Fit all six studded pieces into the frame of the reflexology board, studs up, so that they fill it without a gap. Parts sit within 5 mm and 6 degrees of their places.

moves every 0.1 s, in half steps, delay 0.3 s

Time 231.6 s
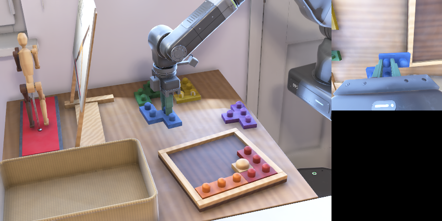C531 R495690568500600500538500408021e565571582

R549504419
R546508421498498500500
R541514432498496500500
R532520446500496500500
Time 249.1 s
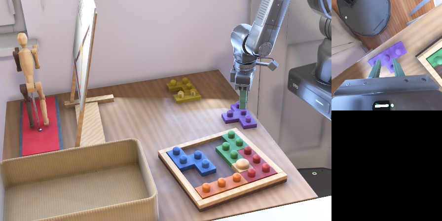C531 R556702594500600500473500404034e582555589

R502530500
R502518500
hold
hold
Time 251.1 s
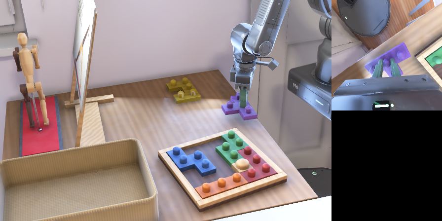C531 R556699594500600500474500404021e585553589

R478482470500466500500
R477486468500466500500
R476488465500466502500
R475488467498466501500
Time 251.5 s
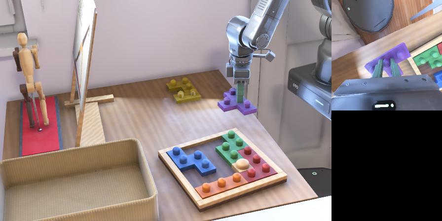C531 R551693588500600500495500400021e590550590

R477490468498464500500
R477492468500464500500
R475492467500466500500
R475492467500466500500
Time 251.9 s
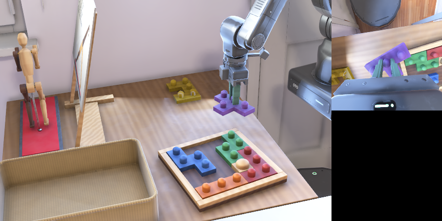C531 R546690580500600500521500402021e590550587

R476496465500466500500
R476496465500466502500
R475496467500466502500
R477496468500464500500
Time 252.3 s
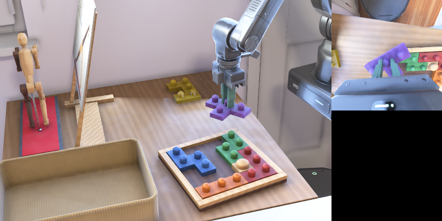C531 R540689573500600500547500412021e589552584

R477500468500464500500
R475500467498466500500
R475500467498466500500
R475502467500466502500
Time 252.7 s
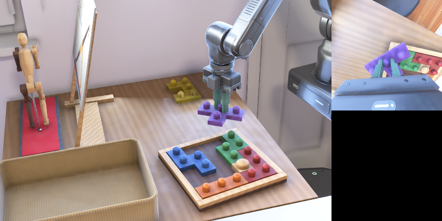C531 R535688566500600500566500425021e586555581

R478504466500466502500
R478506466500466500500
R475508467500464500500
R477510470500464500500
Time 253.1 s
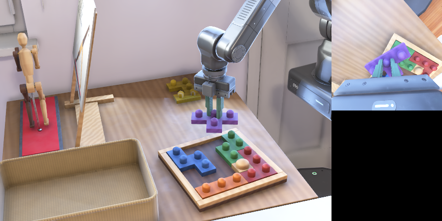C531 R528689558500600500586500449021e583558577

R481512475500466502500
R488516483500468502500
R494514490498474500500
R497510495498482500500
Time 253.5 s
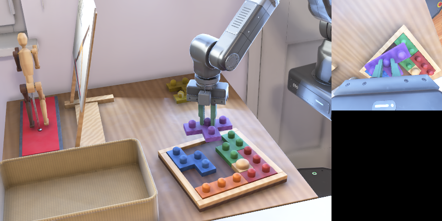C531 R524691551500600500596500471021e580563572

R500504500500490500500
hold
hold
hold
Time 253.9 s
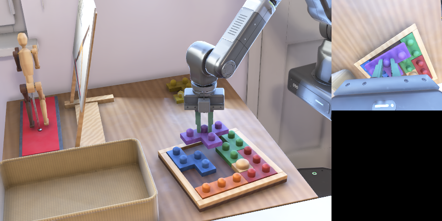C531 R521695547500600500600500494021e577566570

hold
R500514500
R500530500
R500534502
R501528502500500502500
R503524503
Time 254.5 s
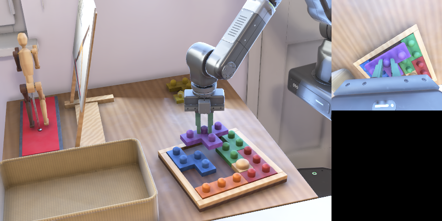C531 R521696547500600500600500495021e577567569

R502518500
R500516500
R501514502
R501508502
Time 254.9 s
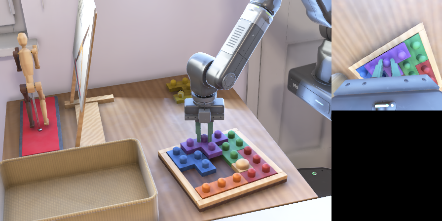C531 R521703547500600500600500495021e574571567

hold
hold
R502500500500500500510
R502500500500500500506
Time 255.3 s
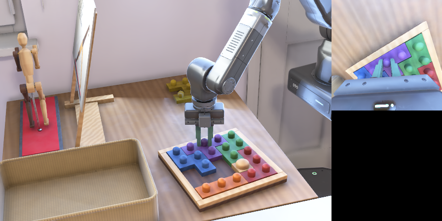C531 R521706547500600500600500495021e572573566

hold
hold
hold
hold
hold
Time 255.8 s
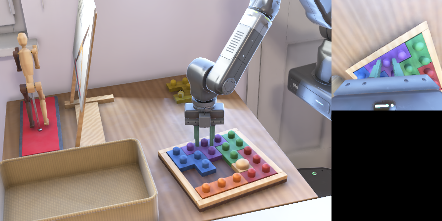C531 R521707547500600500600500495030e572573566

hold
R501472504500500500507
R499448512500502500500
R498446543500506500500
R495460573500508500500
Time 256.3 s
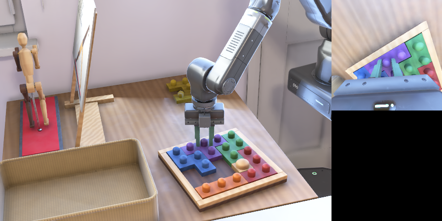C531 R521706547500600500600500495027e572573566

R495472589500512500500
R493480595500514500500
R494484599500514500500
R494488599500514500500
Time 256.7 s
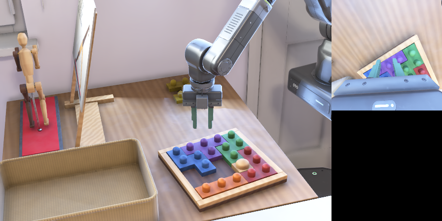C531 R520696558500600500600500490033e575565573

R494492599502514500500
R492496599502516500500
R492498599500516500500
R494500599500514500500
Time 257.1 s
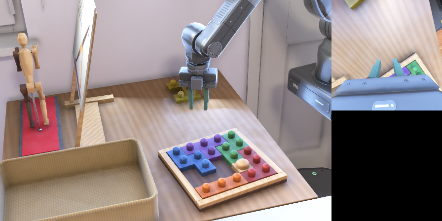C531 R518693580500600500598500479033e574561586

R494500599502514500500
R494502599502514500500
R495506598500514500500
R493510597500514500500
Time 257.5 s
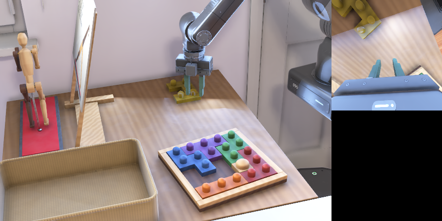C531 R517693602500600499595500468033e572559598

R493512597502514500500
R493516595502514500500
R497520582502514500500
R499524564500514500500
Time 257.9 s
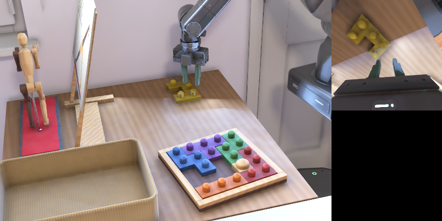C531 R515694622500600499591500459033e568561610

R498524541500512500500
R501522521502508500500
R501510506502504500500
hold
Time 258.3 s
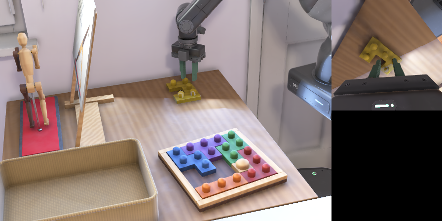C531 R514700641500600499586499448033e564565620

hold
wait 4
R502498499
hold
hold
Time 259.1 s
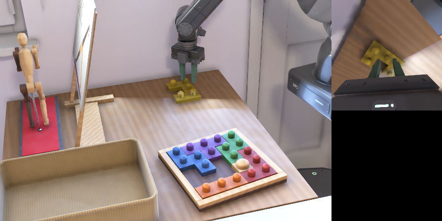C531 R513702643500600500584500446033e562567622

R505516497
R505532497
R502536499
R502530499
R502516499
hold
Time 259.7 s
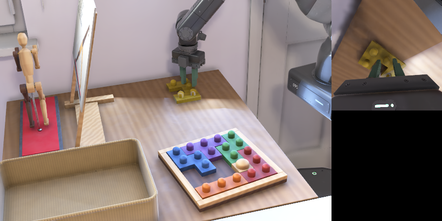C531 R514707642500600500584500446033e559569622

hold
R502498500500500502466
hold
R502498499500500500500
hold
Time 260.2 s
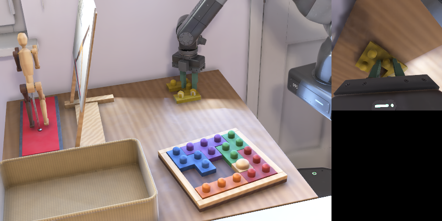C531 R514710642500600500584500446033e557572622

hold
hold
hold
hold
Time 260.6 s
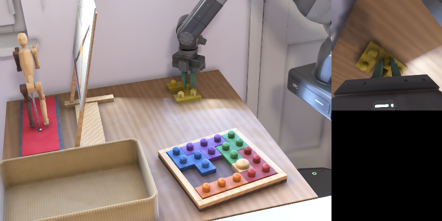C531 R514710642500600500584500446021e557572622

R502484500
R502466499
R504446491
R503434478500502500500
R507440448500510500500
R508456417500520500500
R510470401500528500500
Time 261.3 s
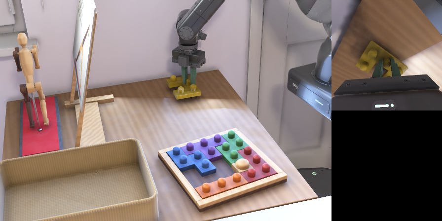C531 R514703641500600500584500446021e561567621

R511476396500532500500
R512480394500532500500
R512484392498532500500
R510488391498532500500
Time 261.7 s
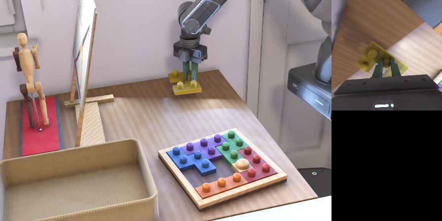C531 R515693626500600500576500435021e569560612

R510490393500532500500
R510490393500532500500
R510492391498534501500
R510494391498534501500
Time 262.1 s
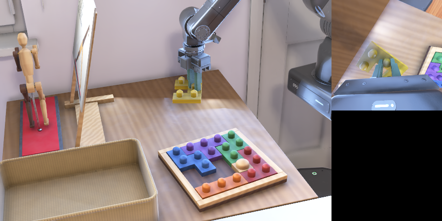C531 R517690602500600500557500418021e573558599

R512494394498532500500
R510496393498532500500
R510498393500532500500
R510498391500532500500
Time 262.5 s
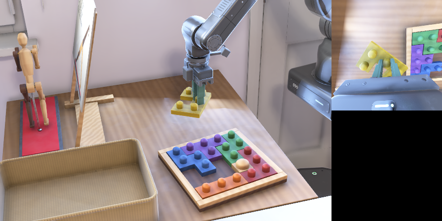C531 R519689577500600500534500406021e577558587

R512500392498534501500
R510502393498534501500
R509504395500532500500
R510506393500532500500
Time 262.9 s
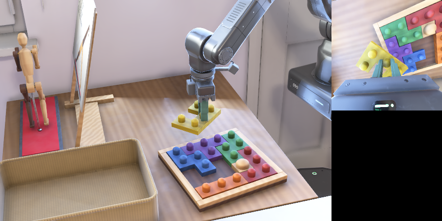C531 R521688553500600501510501401021e580562574

R511508396498532500500
R510512410498532500500
R507514428498532501500
R504516451498524501500
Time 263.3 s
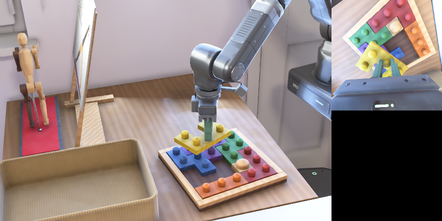C531 R523690529500600501484501401021e582568562

R502516474500516500500
R502510490500510500500
hold
hold
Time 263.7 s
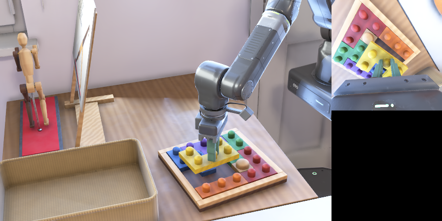C531 R524693512500600500463500407021e582574553

hold
hold
hold
R499496504
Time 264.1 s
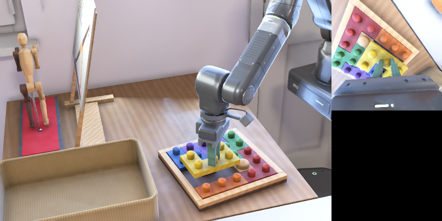C531 R525695511500600500459500409021e582576552

R499496506
hold
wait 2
R501514502
R501532502500498502500
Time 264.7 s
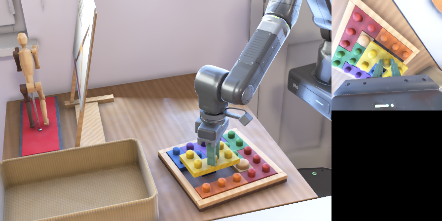C531 R524695511500600500459500409021e582576552

R501534502
R502528500
R501522502
R501520502
R501516502
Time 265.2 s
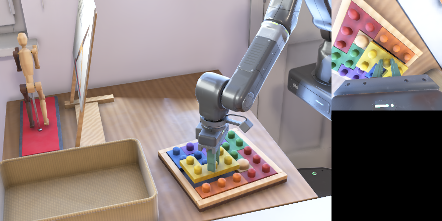C531 R524700511499600500460500409021e581578550

R501512502
R501506502
hold
hold
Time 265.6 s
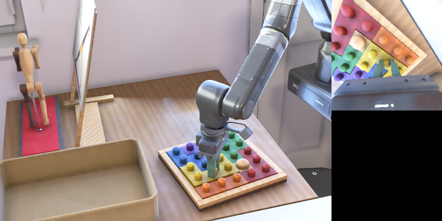C531 R524706511499600500460500409021e579581548

R500500502500500500510
R500500502500500500506
hold
hold
hold
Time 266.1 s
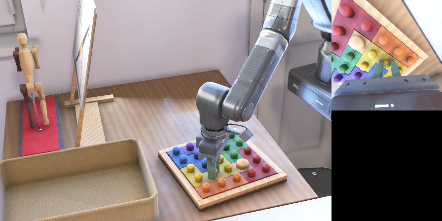C531 R524706511499600500460500409021e579582548

hold
hold
hold
R501472502498500500507
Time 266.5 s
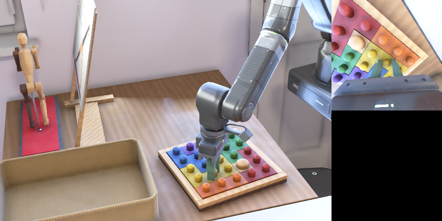C531 R524707511499600500460500409027e579582548

R501442502
R506414508
R513402514
R525398525
R533404533
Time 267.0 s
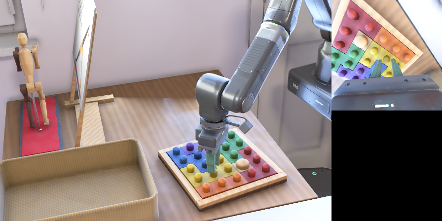C531 R524698511500600499459499409027e580578550

R537422534
R532444530
R518470519
hold
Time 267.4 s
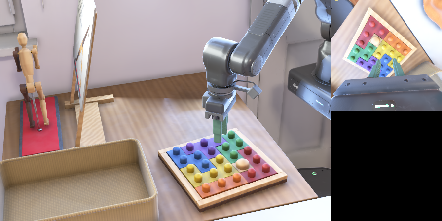C531 R530677517499600499460499409034e589564560

hold
hold
hold
hold
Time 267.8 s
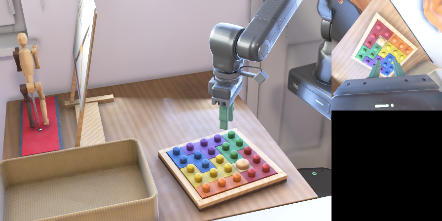C531 R533672519500600499460499409034e594558565

hold
hold
hold
hold
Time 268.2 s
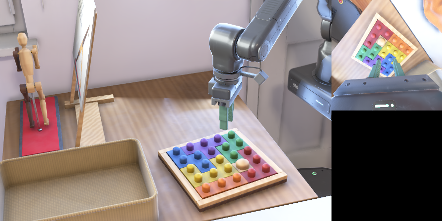C531 R533672519500600500460499409034e594558565

hold
hold
hold
hold
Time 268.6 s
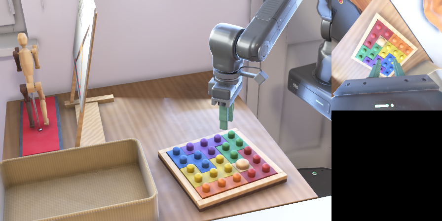C531 R533672519500600500460499409034e594558565

done
